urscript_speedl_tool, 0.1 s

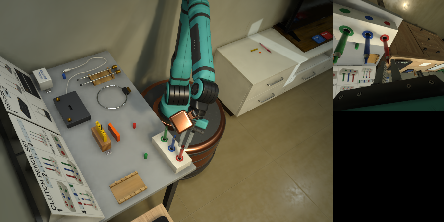R 188 998 631, -24 79 -57, 92 -1 -39, 14. Camera 1152, 9 78 62, 99 -12 0

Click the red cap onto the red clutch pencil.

speedl(in_tool([-0.025, -0.004, -0.030, 0.00, 0.00, 0.00]), a=5)
rq_move(222)
